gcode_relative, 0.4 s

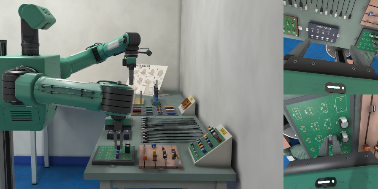R 429 -50 51, 0 -1 -100, 100 -3 0, 11. L 482 281 291, 0 0 -100, 0 -100 0, 110. Camera 487 -1586 503, 3 99 -15, 100 -2 1

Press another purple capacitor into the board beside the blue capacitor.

T1 G91 G1 X-0.8 Y-1.0 Z-4.9 A0.0 B0.1 C0.5 S0.0
